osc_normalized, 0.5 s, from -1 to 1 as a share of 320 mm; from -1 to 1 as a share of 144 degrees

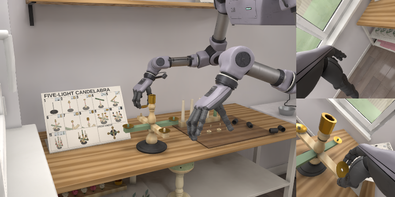R 401 -361 192, -3 0 -100, 86 51 -3, 49, tips 15 13 125, 23 77 125, 5 77 125, -11 40 63, -27 38 57. L 318 326 304, -15 17 -97, -99 4 16, 96, tips 15 12 123, 26 -105 124, 5 -106 125, -16 -106 122, -40 -102 103. Base. Camera 652 1082 618, -18 -95 -26, -98 19 0

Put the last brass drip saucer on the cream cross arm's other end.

[0.033, -0.004, -0.053, 0.002, -0.005, -0.026, 0.28, 0.000, 0.000, 0.000, 0.000, 0.000, 0.000, 0.000, 0.000, 0.000, 0.000, 0.000, 0.000, 0.000, 0.000, 0.000, 0.000, 0.000, 0.000, 0.000, 0.000, 0.000, -1.00, 0.000, 0.000, 0.000, 0.000, 0.000, 0.000, 0.000, 0.000, 0.000, 0.000, 0.000, 0.000, 0.000, 0.000, 0.000, 0.000, 0.000, 0.000]
